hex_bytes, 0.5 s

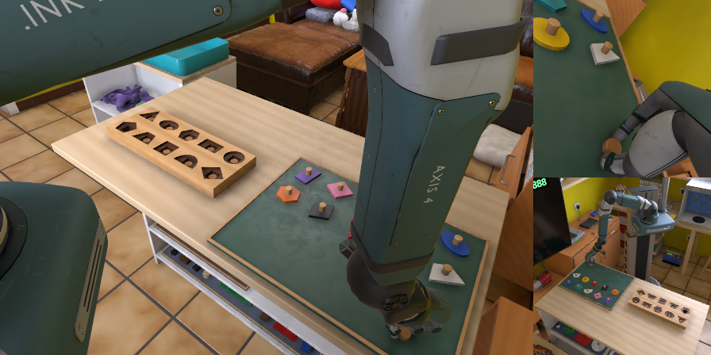R 254 535 263, 0 100 0, 98 0 19, 9, tips 15 29 124, 15 63 126, 6 44 74. Base. Camera 559, 3 64 77, 100 -5 0

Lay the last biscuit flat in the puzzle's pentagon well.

8A078F6577FD7FA7A6F078008008007F980C7F58017FE7E5800800800
